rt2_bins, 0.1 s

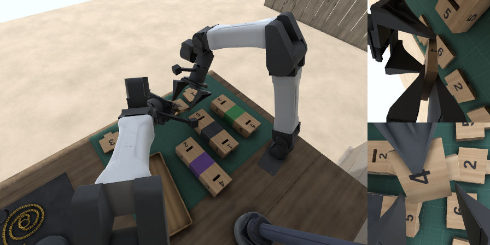R 421 -159 926, -9 59 -80, 99 10 -3, 74. L 409 -118 946, 29 -75 -59, -9 59 -80, 11. Camera 132 173 1429, 37 -44 -82, -74 -67 3

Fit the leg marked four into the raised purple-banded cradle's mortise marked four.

0 128 128 128 129 128 128 2 128 128 128 129 128 128 251
